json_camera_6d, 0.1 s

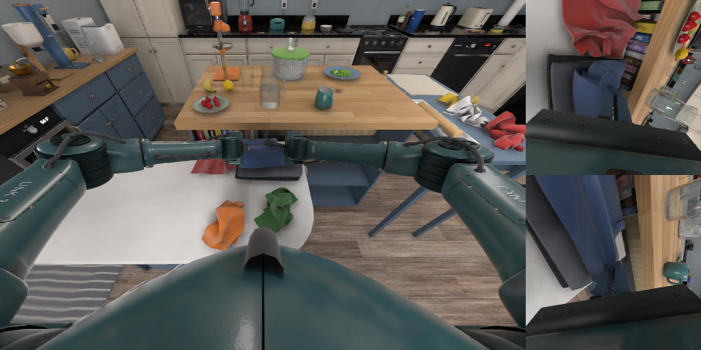R 102 -105 701, 0 -15 99, 0 -99 -15, 8. L -94 -107 700, 0 -16 99, 0 -99 -16, 4. Base. Head 0 49. Camera 1401, 0 -66 -75
{"right": {"position": [0.102, -0.105, 0.701], "rotation": [-1.000, -0.005, 0.000, 0.005, -0.988, -0.153], "gripper": 0.008}, "left": {"position": [-0.094, -0.107, 0.700], "rotation": [-1.000, -0.002, 0.004, 0.001, -0.988, -0.157], "gripper": 0.004}, "base": [0.000, 0.000, 0.000], "head": [0.001, 0.852]}

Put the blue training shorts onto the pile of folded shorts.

{"right": {"position": [0.102, -0.090, 0.705], "rotation": [-1.000, -0.005, 0.000, 0.005, -0.992, -0.127], "gripper": 0.006}, "left": {"position": [-0.094, -0.093, 0.704], "rotation": [-1.000, -0.001, 0.004, 0.001, -0.992, -0.122], "gripper": 0.005}, "base": [0.000, 0.000, 0.000], "head": [0.001, 0.851]}
